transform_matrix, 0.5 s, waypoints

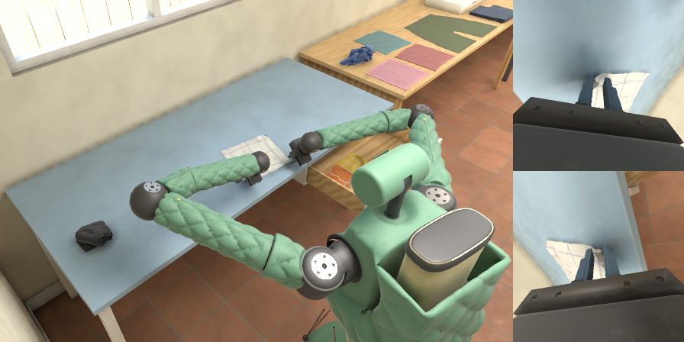R 725 -134 827, 57 0 -82, -82 1 -57, 18. L 726 116 829, 57 -1 -82, 82 -1 57, 18. Base. Camera -438 757 2031, 64 -39 -66, -52 -85 -1
right matrix: -0.010 -0.819 0.573 0.725 -1.000 0.008 -0.005 -0.134 -0.001 -0.573 -0.819 0.827; gripper: 0.018
left matrix: 0.013 0.821 0.571 0.726 1.000 -0.011 -0.006 0.116 0.001 0.571 -0.821 0.829; gripper: 0.018
base: 0.000 0.000 0.000

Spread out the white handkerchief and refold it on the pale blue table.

right matrix: -0.010 -0.910 0.414 0.737 -1.000 0.010 -0.002 -0.130 -0.003 -0.414 -0.910 0.873; gripper: 0.025
left matrix: 0.013 0.913 0.409 0.739 1.000 -0.011 -0.007 0.114 -0.002 0.409 -0.913 0.876; gripper: 0.025
